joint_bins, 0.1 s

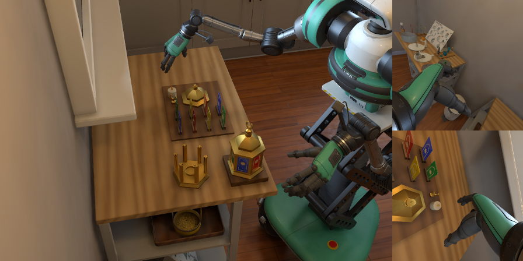R joints 10 42 36 82 44 -78 -56, 420 -647 166, -3 -35 -94, 96 26 -13, 96, tips 15 -12 123, 23 106 124, 6 106 125, -10 40 66, -21 39 60. L joints 24 12 4 132 12 -88 70, 534 217 392, 59 -56 -58, -70 -71 -3, 96, tips 15 12 123, 21 -106 124, 4 -106 125, -13 -107 122, -28 -104 102. Torso joints 277. Base. Camera 1137 772 1298, -36 -62 -70, -86 50 -1

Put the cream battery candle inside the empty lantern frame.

131 124 130 126 130 131 135 255 128 128 128 128 128 128 128 128 128 128 128 128 128 128 128 128 128 128 128 128 128 128 255 128 128 128 128 128 128 128 128 128 128 128 128 128 128 128 128 128 128 128
